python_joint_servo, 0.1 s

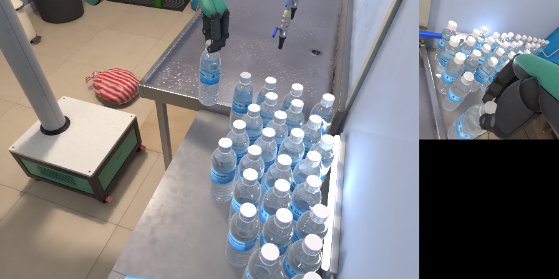R joints 5 43 82 -22 -94 32, 818 -131 275, 0 0 -100, 71 -71 0, 20, tips 22 37 153, 30 77 154, 5 78 154. Camera 1055 -867 724, -21 64 -74, 95 33 2
arm.servo_j([0.093, 0.755, 1.425, -0.392, -1.649, 0.555])
arm.gripper.move(0.020)
arm.move_thumb(0.022, 0.037, 0.153)
arm.move_index(0.030, 0.077, 0.154)
arm.move_middle(0.005, 0.078, 0.154)

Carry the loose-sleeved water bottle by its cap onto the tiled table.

arm.servo_j([0.170, 0.780, 1.367, -0.355, -1.596, 0.507])
arm.gripper.move(0.005)
arm.move_thumb(0.025, 0.069, 0.141)
arm.move_index(0.029, 0.055, 0.146)
arm.move_middle(0.006, 0.066, 0.149)
